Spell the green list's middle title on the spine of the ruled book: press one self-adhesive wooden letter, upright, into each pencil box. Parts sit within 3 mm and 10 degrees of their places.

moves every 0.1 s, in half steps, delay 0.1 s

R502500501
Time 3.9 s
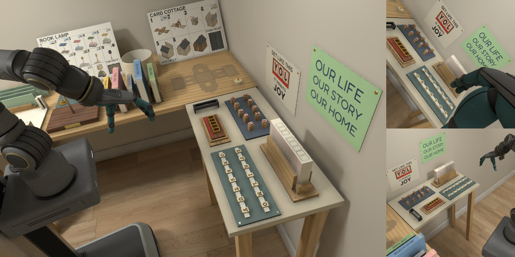C541 R445597373500600500592500538081t513490603i518589604m503590605e348554384

B504500500
B515502500
B530503500
B544505500
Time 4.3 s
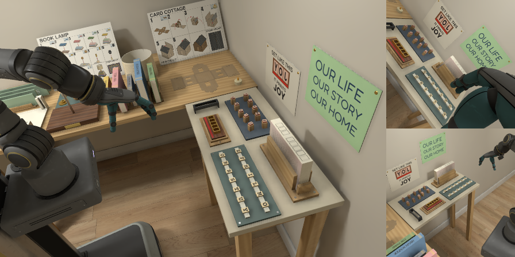C541 R448597374500600500592499538081t513490603i518589604m503590605e350554385

B555506500
R503500499 B562507500
B564506500
B561506500
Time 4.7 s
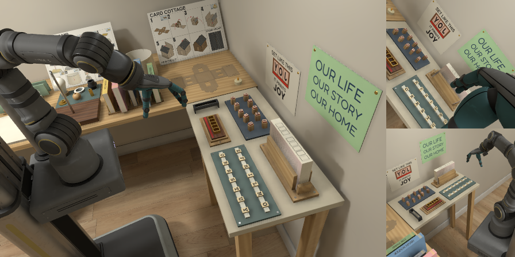C541 R468597385500600500592500538081t513490603i518589604m503590605e368554395

B555505499
B544505499
B530503500
B515502500
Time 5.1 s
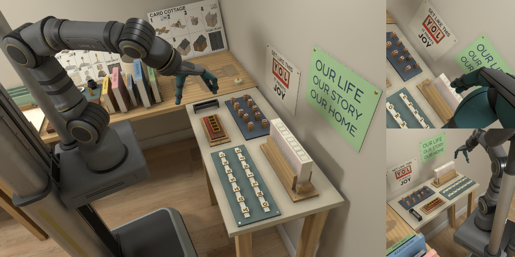C541 R487598395500600500592500538081t513490603i518589604m503590605e387554405

hold
hold
hold
hold
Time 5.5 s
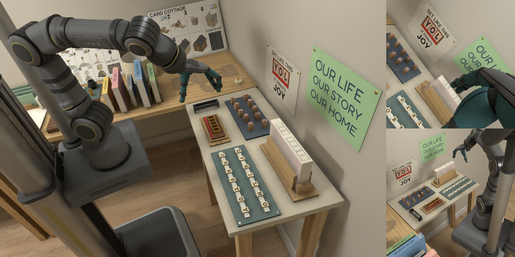C541 R488597396500600500592500538081t513490603i518589604m503590605e391554407

hold
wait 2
Ri499500500m500496500
Ri498500500m500476497
Ri496500500m501455480
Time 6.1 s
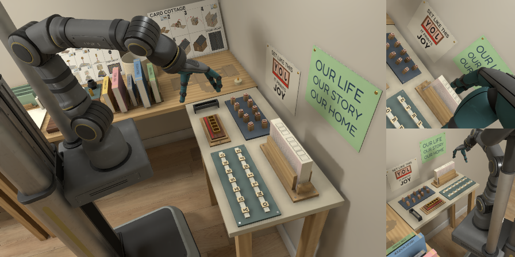C541 R488597396500600500592500538081t513490603i517589604m503586605e391554407

Ri496500500m501456466
Rm501474463
Rm501491480
hold
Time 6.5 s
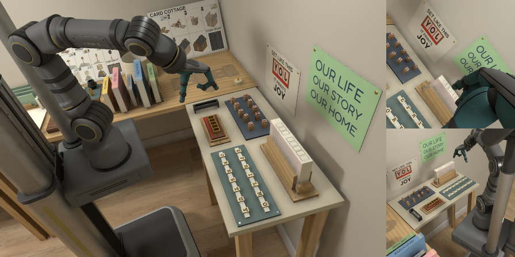C541 R488597396500600500592500538061t513490603i513588604m505538569e391554407

Rm500499496
R502502501t500502501i500498501
R508524507500502500500t500507501i500493499m500500497
R512554516501506498500t500510498i500488494
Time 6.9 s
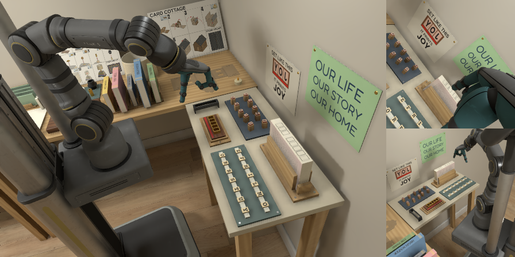C541 R488598396500600500592500538059t513490604i513586605m505537563e391554407

R520590525501508498500t500512494i500487488
R523616532502510497500i500489488
R526632536499510497500i500490492
R525640537500512496500t497497492i501491497
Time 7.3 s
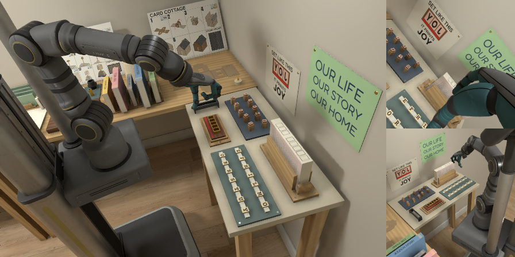C541 R491611400501600501594499534031t516509604i513569593m505537563e391554407

R523642536499512497500t499496489i500497499
R522642534502512497500t499499488i501496500
R522644531502510497500t499507492i500498500
R521644528502510497500t500511495
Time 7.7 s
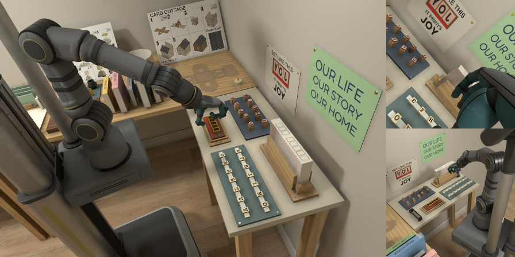C541 R495633405503600501596497529030t513507594i514562591m505537563e398553406

R517636523499510497500t500503500i500498500
R512624516499510497500t500505499i501492498m500500498
R509612512499508497500t501502499i500500501m500500499
R505602507t501503499i500502501
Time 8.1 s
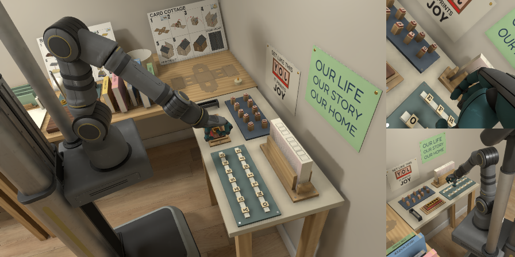C541 R497655409504600502597495524019t513515591i514557591m505537562e413554407

R505588503498504499500m500500501
R504558500t500501500
hold
R503510499
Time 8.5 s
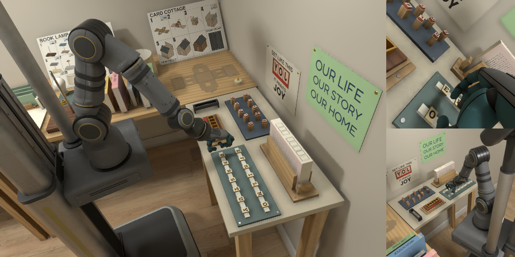C541 R498668410504600501597495522018t514518591i514560592m505537562e426558409

hold
hold
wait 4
R503498499
hold
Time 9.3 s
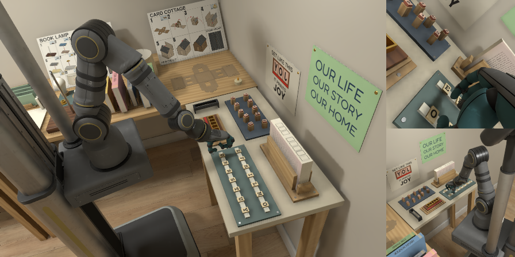C541 R498669410505600501598495522018t514518591i514560592m505537562e427559409

hold
hold
R503520499
R503538499
R504552498
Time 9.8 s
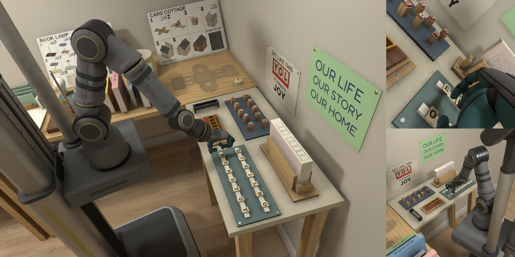C541 R498669410505600501598495522018t514518591i514560592m505537562e427559409

R504548498t500503500i500497500
R501536498t500505500i500495500
R501524498i500495500
Ri501495500
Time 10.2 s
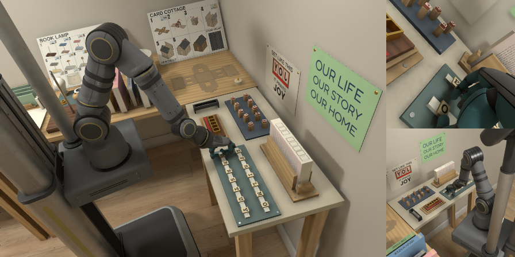C541 R498676410505600501598495522015t514520591i514558592m505537562e435562411

Rt500498500i500499500
Rt500500499i500498498m500500499
Rt501503498i501496497m500500497
Rt501506498i501494497
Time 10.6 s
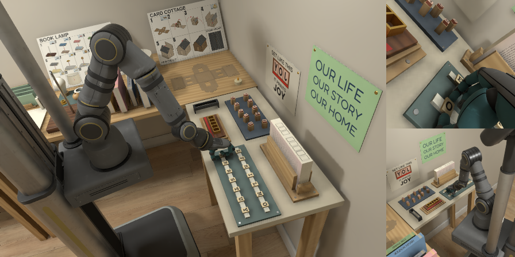C541 R498678410505600501598495522012t514521590i515554592m505537562e436563412

Ri501495499m500500497
Rt500505499m500500497
Ri500495499
R500492500t500505499i501494498m500500497
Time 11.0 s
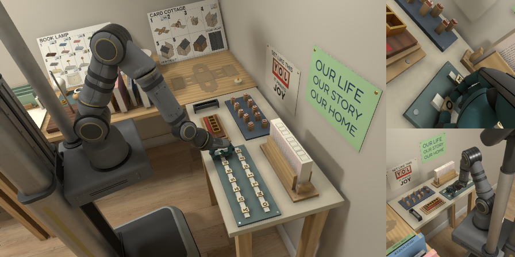C541 R499678410505600501598495522008t514524590i515552591m505537558e436563412

R500476500
R504448500m500500498
R512412500m500500498
R524388498
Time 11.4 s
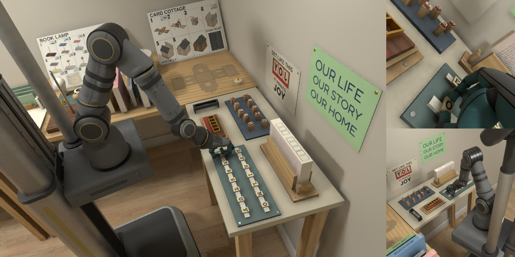C541 R499675410505600501597495522008t514524591i515552591m505537555e433562411

R539382492
R554388490m500501499
R574396487500500500500
R593400487500500500500
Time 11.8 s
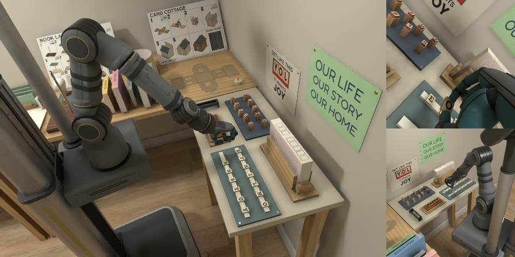C541 R503657410505600501597495522008t514524591i515552591m505537554e422556407

R614410487
R626424489
R637444494
R642464501
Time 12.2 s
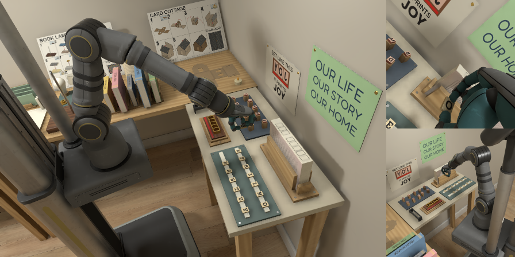C541 R520643407505600502597495522008t514524591i515552591m505538553e426558409

R632486507
R614502510
R576508509
hold
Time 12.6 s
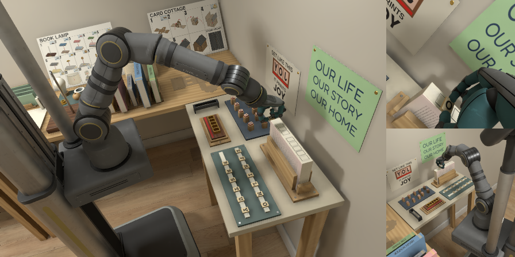C541 R541638408504600501597496522008t514524591i515552591m505538553e441567412

R514504503
hold
hold
hold
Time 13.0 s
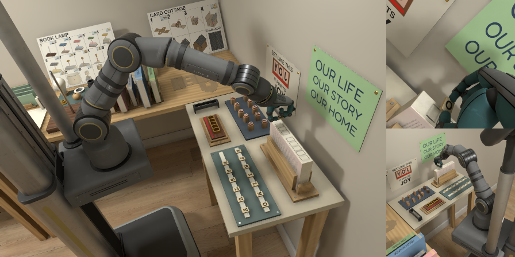C541 R546639408505600501597495522008t514524591i515552591m505538553e445570412

R503520499
R504538500
R504544500
R503532499498500499500t500504498i500496498
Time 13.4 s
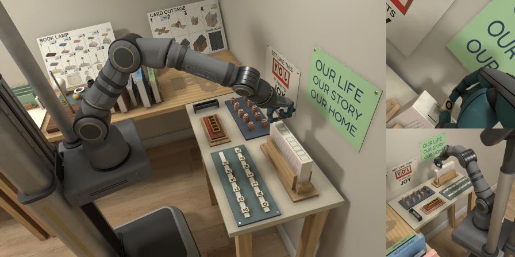C541 R546641409505600502597495522008t514524591i515552591m505538553e446571412

R501518498t500501500i500498500
Rt500499500i500501500
Rt500498500
Rt500498500i500502499
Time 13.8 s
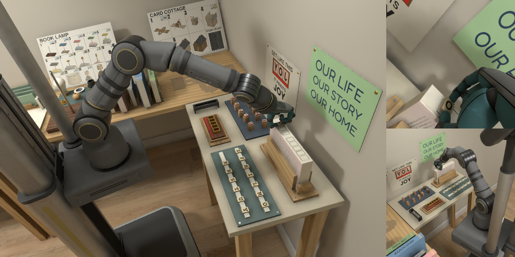C541 R546646408505600501597495522009t514524591i515553592m505538553e447572411

R500500500t500497501i500502500
Rt499494501i499507500m500500501
Rt499492501m500499504
Rm500500505
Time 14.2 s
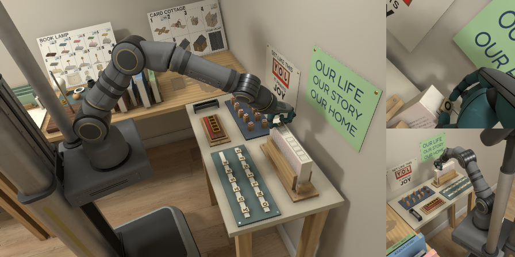C541 R546646408505600501597495522014t514521591i515556591m505538553e447572411

Rt500495500m500500505
Rm500500505
Rm500499504
Rt500499500
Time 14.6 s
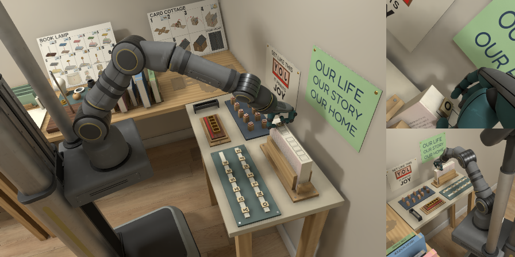C541 R546646408505600501597495522022t513515591i514561591m505537560e447572411

Rt500503500
hold
Rt501503500
Rt500502500
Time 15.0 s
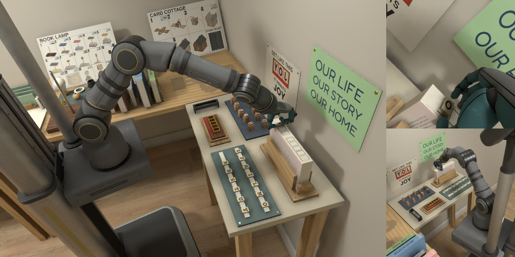C541 R546646408505600501597495522020t514516591i514561591m505536562e447572411

Rt500502500
R498498499
R494498499t500502499
R490498497
R488498497
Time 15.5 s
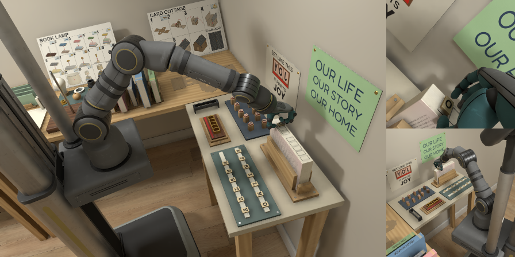C541 R546646408505600501597494522018t514518590i514561591m505536562e447572411

R490500497
Rt500499500
R503500499
R511500502
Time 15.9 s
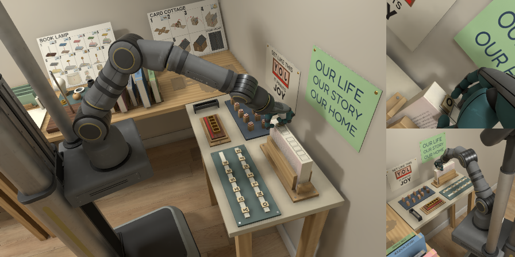C541 R544646408506600501597494522018t514518590i514561591m505536562e446571411

R514500503
hold
hold
hold
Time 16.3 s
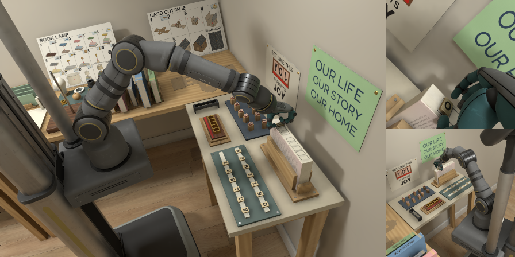C541 R546646408505600501597495522018t514518590i514561591m505536562e447572411

hold
R500490500
R498482499
R485480498
R472488496
R471500495
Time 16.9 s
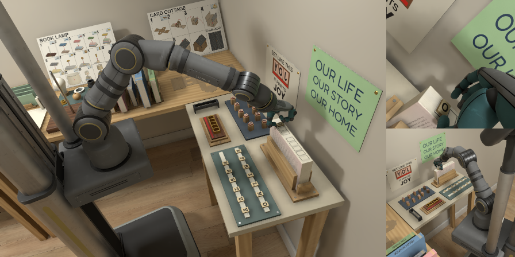C541 R546644408505600501597495522018t514518590i514561591m505536562e446571411

R477510496
R488514497
R496516500
R498510499
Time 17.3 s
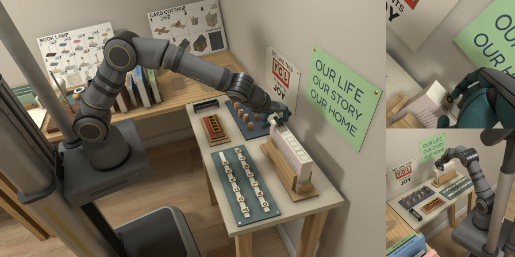C541 R542644408506600501597494522018t514518590i514561591m505536562e443569411

hold
hold
hold
R486488492i499500501
R469472482i499500502
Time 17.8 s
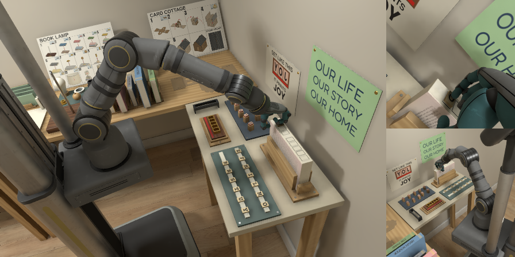C541 R542645408506600501597494522018t514518590i514561590m505536562e443569410

R442472457
R420484434
R410508412i500500499
R413526399
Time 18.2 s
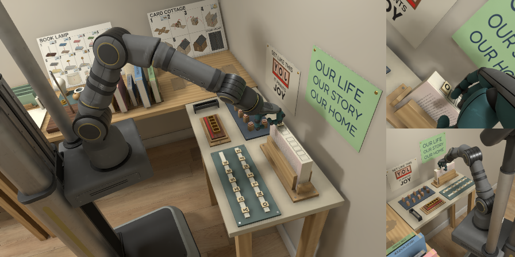C541 R534642403506600501597494522018t514518590i514561592m505536562e437564408

R420540394
R426550393e487496463
R433560392
R439566393
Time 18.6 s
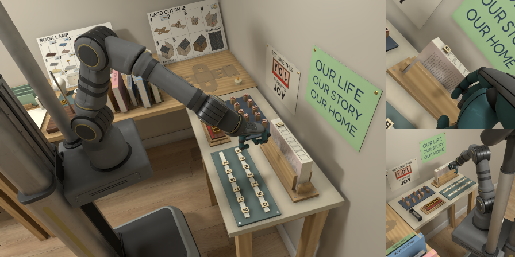C541 R521647387506600501597494522018t514518590i514561591m505536562e431561401

R447576396
R455584402
R468586424
R479578449
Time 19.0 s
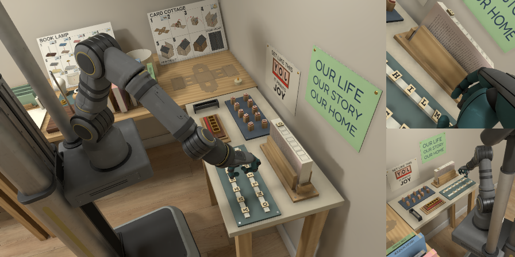C541 R512658370506600501597494522018t514518590i514561591m505536562e433563394

R488554472
R495530488
hold
hold
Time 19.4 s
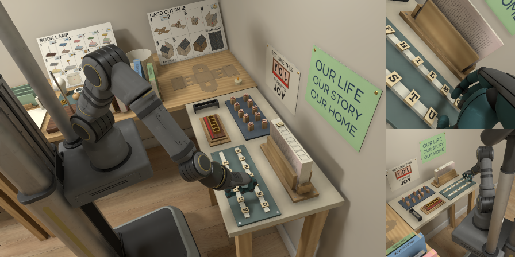C541 R509668364505600501597494522018t514518590i514561591m505536562e438568388

hold
hold
R500518500
R500538500
R500550500
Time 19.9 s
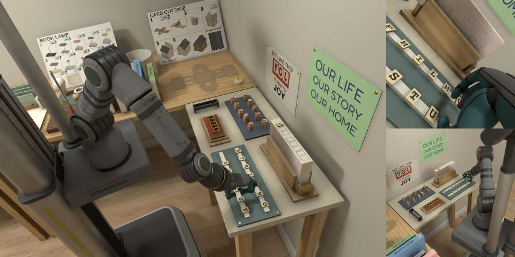C541 R509669364506600501597494522018t514518590i514561591m505536562e438568388

R500546500t500502500i500497500
R500534500t501504500i501495500
R500522500t501504500
Rt501503500i501495500
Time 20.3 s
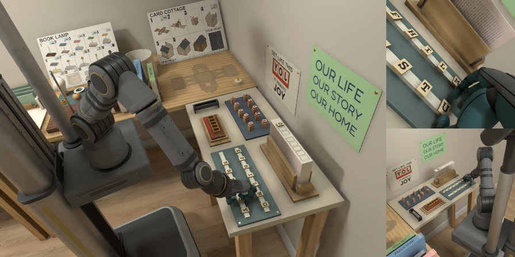C541 R509676363505600501597495522016t514519590i514558591m505536562e441571385

Rt500502500i500496500
R500502500t500502500
Rt500500501i499500500
Rt500500499i501498499
